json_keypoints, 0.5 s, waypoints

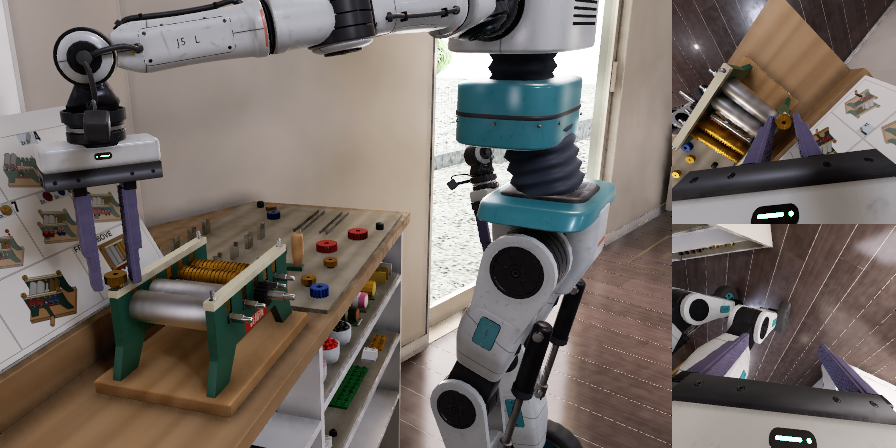R 164 -278 616, -30 14 -94, 4 -99 -16, 128. L 271 793 895, 0 0 -100, 42 91 0, 34. Base. Camera -351 1224 1175, 54 -79 -30, -83 -56 -2
{"right": {"points": [199.7, -295.6, 728.8, 160.5, -205.3, 627.8, 166.8, -351.1, 603.4]}, "left": {"points": [270.2, 793.5, 1015.2, 282.0, 817.4, 895.1, 259.2, 768.8, 895.2]}, "base": [0.0, 0.0, 0.000]}

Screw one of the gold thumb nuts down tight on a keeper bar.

{"right": {"points": [200.2, -295.3, 728.5, 161.0, -205.0, 627.6, 167.4, -350.9, 603.2]}, "left": {"points": [270.1, 793.6, 1015.0, 263.1, 809.1, 895.0, 277.6, 777.6, 895.1]}}
